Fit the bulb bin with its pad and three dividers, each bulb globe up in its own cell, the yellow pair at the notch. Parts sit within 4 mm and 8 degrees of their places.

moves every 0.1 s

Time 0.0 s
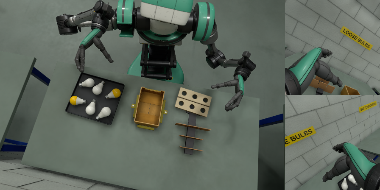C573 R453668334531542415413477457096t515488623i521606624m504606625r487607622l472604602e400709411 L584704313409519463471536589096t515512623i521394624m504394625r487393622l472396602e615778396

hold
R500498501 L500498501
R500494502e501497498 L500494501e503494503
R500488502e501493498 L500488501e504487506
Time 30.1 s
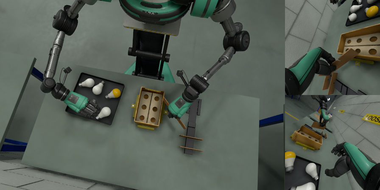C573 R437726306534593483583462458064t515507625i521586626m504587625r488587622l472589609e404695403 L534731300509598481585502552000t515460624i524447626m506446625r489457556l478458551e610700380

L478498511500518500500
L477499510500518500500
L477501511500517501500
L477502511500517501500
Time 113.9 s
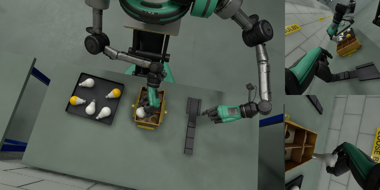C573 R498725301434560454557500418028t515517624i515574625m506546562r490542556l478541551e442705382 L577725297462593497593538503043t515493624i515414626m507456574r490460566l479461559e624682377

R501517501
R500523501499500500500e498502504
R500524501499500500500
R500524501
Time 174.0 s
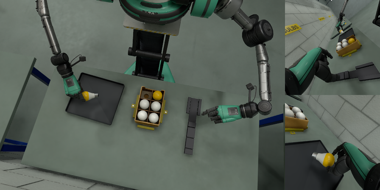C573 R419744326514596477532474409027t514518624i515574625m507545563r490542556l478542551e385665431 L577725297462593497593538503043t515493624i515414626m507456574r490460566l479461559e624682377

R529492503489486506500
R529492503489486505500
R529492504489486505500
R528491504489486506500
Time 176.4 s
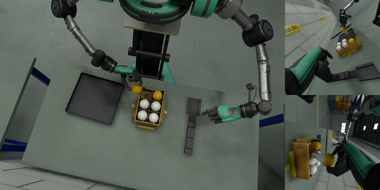C573 R490723332539555426592484536027t514518624i515574625m507545563r490542556l478542551e401695424 L577725297462593497593538503043t515493624i515414626m507456574r490460566l479461559e624682377

R525493502490486506500
R523493502491487505500
R518494502493490504500
R513496502495493503500
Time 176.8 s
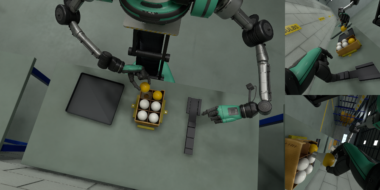C573 R500720332548548427584498554027t516518625i515574625m507545563r490543556l478542551e404699417 L577725297462593497593538503043t515493624i515414626m507456574r490460566l479461559e624682377

R507497501
R502499500499499500500
hold
hold
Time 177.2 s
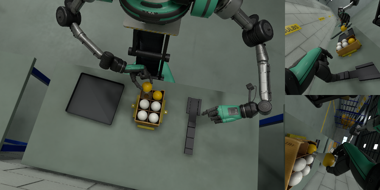C573 R502720333550547427583500556027t516518625i515574625m507545563r490543556l478542551e405699415 L577725297462593497593538503043t515493624i515414626m507456574r490460566l479461559e624682377

hold
R500508501
R500517501
R499522501t500512498
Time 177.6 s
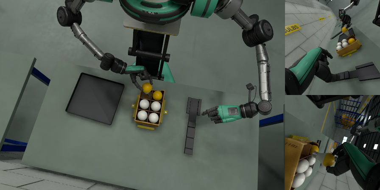C573 R502724333550547427583500556027t516518625i515574625m507545563r490543556l478542551e406700416 L577725297462593497593538503043t515493624i515414626m507456574r490460566l479461559e624682377

R499524501
R499524501
R500523500499500501500
R500523500
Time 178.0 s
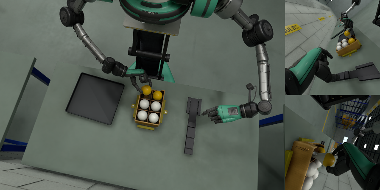C573 R502734333550547427583501556027t515518625i515574625m507545563r490543556l478542551e408702418 L577725297462593497593538503043t515493624i515414626m507456574r490460566l479461559e624682377

R500523500
R500521500
R500517500
R500509500
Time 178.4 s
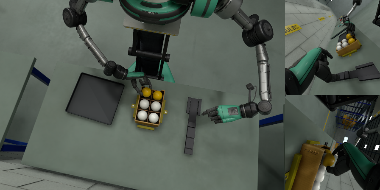C573 R502743333549547427583501556027t515518625i515574625m507545563r490543556l478542551e411705419 L577725297462593497593538503043t515493624i515414626m507456574r490460566l479461559e624682377

hold
hold
R500500500
R500502500
R500504500501501500500
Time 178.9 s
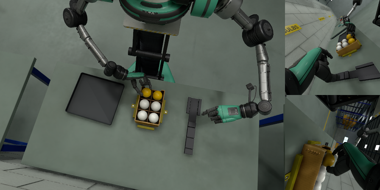C573 R502743333549547427583501556027t515518625i515574625m507545563r490543556l478542551e411705419 L577725297462593497593538503043t515493624i515414626m507456574r490460566l479461559e624682377

R499505500
R499505500
R500505500
R501505500
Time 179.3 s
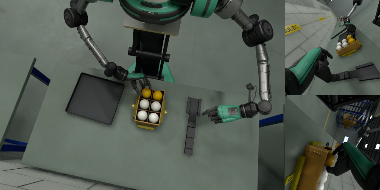C573 R502746333549547427583500556027t515518625i515574625m507545563r490543556l478542551e412705420 L577725297462593497593538503043t515493624i515414626m507456574r490460566l479461559e624682377

R501505500
R500505500t499512498
hold
Rt499509499i501491499
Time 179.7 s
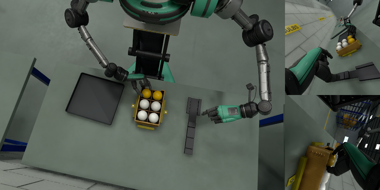C573 R502747333549547427583500556027t514518625i515574625m507545563r490543556l478542551e413706420 L577725297462593497593538503043t515493624i515414626m507456574r490460566l479461559e624682377

Rt501503500i501497500
R500500501t501499500i500501500
Rt501499500
Rt501498500i500502500
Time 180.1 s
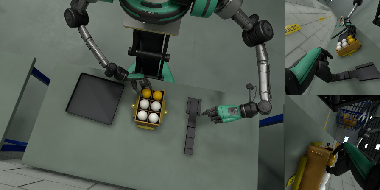C573 R502747333549547427583501556029t515516625i515576626m507545563r490543556l478542551e412706420 L577725297462593497593538503043t515493624i515414626m507456574r490460566l479461559e624682377

Rt501498500i500502500
Rt501497500i500502500
Rt500498500m500499502r500499502l500499501
Rt499500500m500499506r500498503l501498503
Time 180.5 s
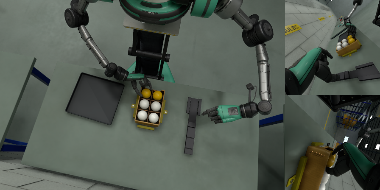C573 R502747333549547427583501556033t515514625i515578626m507545563r490543556l478542551e412706420 L577725297462593497593538503043t515493624i515414626m507456574r490460566l479461559e624682377

Rt500501500r500497504l501498506
Rm500500506r500499506l500500504
Rm500500506l500500502
Rr500500504l500500502
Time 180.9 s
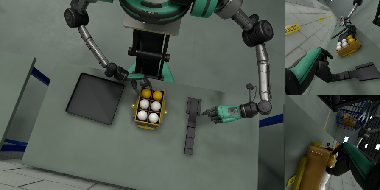C573 R502747333549547427583501556031t515515625i515578626m507544572r490541563l478540556e412706420 L577725297462593497593538503043t515493624i515414626m507456574r490460566l479461559e624682377

R500498500
R500489500r500500502e494496497
R498480500t500498500i500503500l501500501e490493497
R493474498t500492500i500508500r500500501e488490498
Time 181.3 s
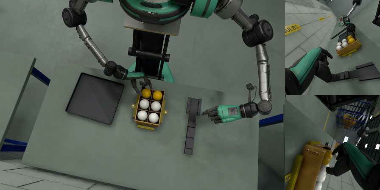C573 R501742333549547427583501556033t515514625i515580626m506544574r490540566l479540558e410705419 L577725297462593497593538503043t515493624i515414626m507456574r490460566l479461559e624682377

R485472496t500487500i500513500l500500501e486488499
R471474493t500484500i500515500e483484502
R458479490m500500501l500499501e481482505
R452479487e481481505
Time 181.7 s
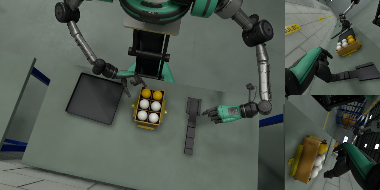C573 R488732330549548427583501556058t515497625i515596626m506544574r490540566l478539559e403698420 L578725297462593497593538503043t515493624i515414626m507456574r490460566l479461559e624682377

R451480486e483482504
R451479486e485483504
R451480487e487483503
R453481488e489485502
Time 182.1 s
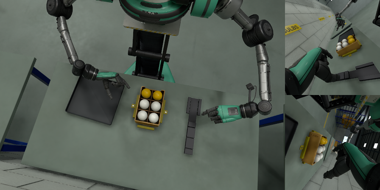C573 R467723325549547427583500556059t515496625i515597626m506544575r490540566l478539560e397690422 L577725297462593497593538503043t515493624i515414626m507456574r490460566l479461559e624682377

R456482488e491487500
R466485491e493490499
R476490493e495493499
R488495497
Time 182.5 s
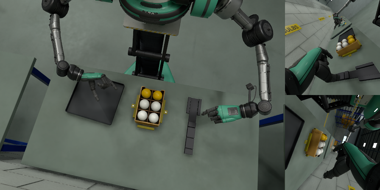C573 R453718321549547427583500556059t515496625i515597626m506544575r490540566l478539560e394686422 L577725297462593497593538503043t515493624i515414626m507456574r490460566l479461559e624682377

hold
hold
hold
hold
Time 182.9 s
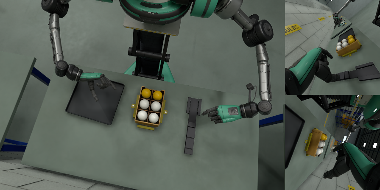C573 R453718321549547427583500556059t515496625i515597626m506544575r490540566l478539560e393686422 L577725297462593497593538503043t515493624i515414626m507456574r490460566l479461559e624682377

hold
hold
hold
hold
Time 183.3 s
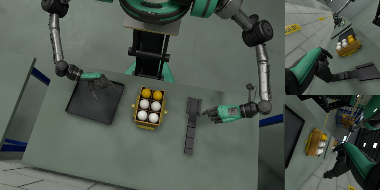C573 R453718321549547427583500556059t515496625i515597626m506544575r490540566l478539560e393686422 L577725297462593497593538503043t515493624i515414626m507456574r490460566l479461559e624682377

done
